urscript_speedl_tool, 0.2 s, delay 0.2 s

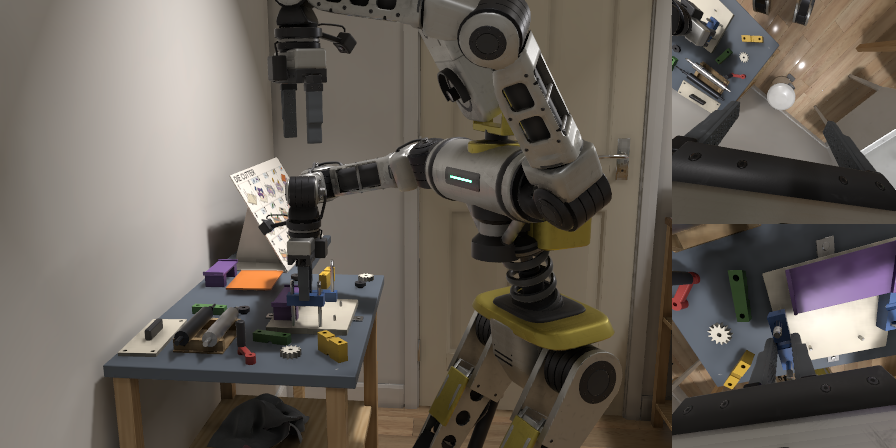R -72 425 1306, -1 100 0, 16 0 99, 19. L -54 78 1020, 0 100 0, 35 0 -94, 110. Base. Camera 511, -1 21 98, 100 2 0

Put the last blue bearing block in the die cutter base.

speedl(in_tool([-0.001, 0.001, 0.073, 0.00, 0.00, 0.00]), a=5) # right
rq_move(254) # right
speedl(in_tool([0.000, 0.000, 0.000, 0.00, 0.00, 0.00]), a=5) # left
rq_move(0) # left
set_base([0.000, 0.000, 0.00])
